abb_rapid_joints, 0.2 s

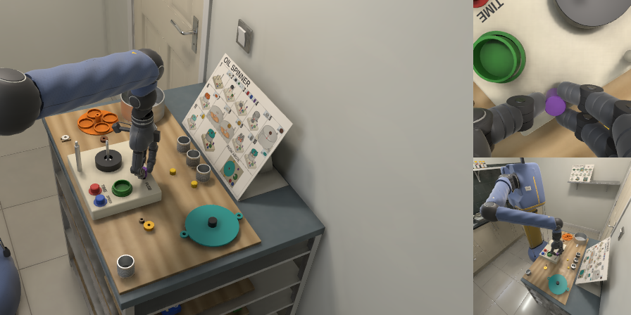R joints 82 34 -101 90 -75 -7 75, 798 -193 90, 0 0 -100, 32 95 -1, 9, tips 0 -17 176, 15 14 177, -15 15 177. Torso joints 898. Base. Camera 807 -1326 1141, 17 74 -65, 98 -14 11
MoveAbsJ [82.2,33.9,-101.3,89.9,-74.7,-6.8,74.6], vmax, fine, tool0;
g_MoveTo 9.1;
Set_thumb [0.0,-16.9,175.9];
Set_index [15.2,14.4,176.8];
Set_middle [-15.2,15.0,177.5];
Set_torso [898.0];
Set_base [0.0,0.0,0.0];

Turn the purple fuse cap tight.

MoveAbsJ [80.1,34.0,-98.1,89.3,-76.5,-8.2,98.2], vmax, fine, tool0;
g_MoveTo 0.0;
Set_thumb [0.0,-1.7,169.9];
Set_index [15.2,5.8,173.3];
Set_middle [-15.2,4.0,173.4];
Set_torso [901.3];
Set_base [0.0,0.2,0.0];
